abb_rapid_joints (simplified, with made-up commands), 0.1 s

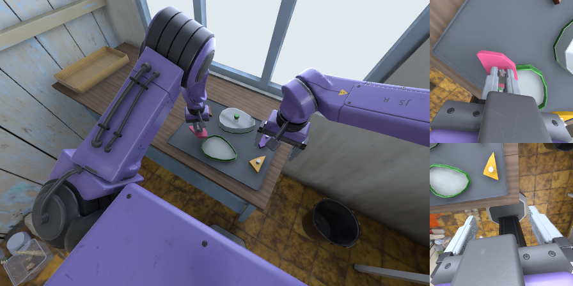R joints 124 17 65 104 95 85 -130, 424 -3 268, 0 0 -100, 0 -100 0, 94. L joints 123 -10 -19 99 50 -39 7, 497 321 82, 0 1 -100, 57 -82 -1, 16. Torso joints 746. Camera 111 32 708, 47 25 -84, 47 -88 0
T_ROB_R: MoveAbsJ [123.8,17.0,65.2,103.7,95.2,84.7,-129.9], v10, fine, tool0;
T_ROB_R: g_MoveTo 94.0;
T_ROB_L: MoveAbsJ [123.4,-9.7,-19.1,98.8,50.0,-38.7,6.8], v10, fine, tool0;
T_ROB_L: g_MoveTo 15.6;
Set_torso [746.4];

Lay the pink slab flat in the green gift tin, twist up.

T_ROB_R: MoveAbsJ [123.9,17.0,65.3,103.7,95.2,84.8,-129.9], v10, fine, tool0;
T_ROB_L: MoveAbsJ [125.2,-15.7,-16.5,99.4,52.3,-40.3,41.3], v300, fine, tool0;
T_ROB_L: g_MoveTo 11.6;
Set_torso [745.5];
